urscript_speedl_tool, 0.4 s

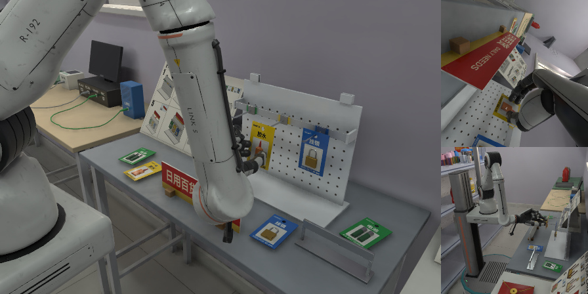R 84 376 758, 68 15 72, -72 -4 69, 26, tips 21 43 176, 33 88 177, 9 93 178, -14 61 80, -32 59 73. Base. Camera 542, 1 43 90, 100 -1 0

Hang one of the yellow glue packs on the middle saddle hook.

speedl(in_tool([0.002, 0.001, 0.031, 0.00, 0.00, 0.00]), a=5)
rq_move(233)
set_thumb([0.000, 0.000, 0.000])
set_index([0.000, 0.000, 0.000])
set_middle([0.000, 0.000, 0.000])
set_ring([0.000, 0.000, 0.000])
set_little([0.000, 0.000, 0.000])
set_base([0.000, 0.000, 0.000])
